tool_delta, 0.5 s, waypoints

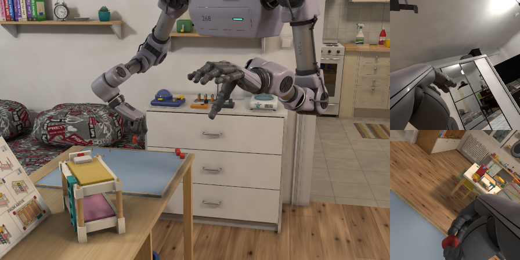R -225 481 1541, 0 100 0, 99 0 -11, 15, tips 15 31 124, 22 62 125, 5 59 125, -12 43 56, -28 40 51. L 21 202 949, -71 54 -45, 34 83 45, 96, tips 15 12 123, 26 -105 124, 5 -106 125, -16 -106 122, -40 -102 103. Base. Camera 679, 0 28 96, 100 0 0

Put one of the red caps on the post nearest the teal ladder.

R381480472500500520486t501511497i500495499m500494498r500499500l500499500 L500500500500500500500 B500500500
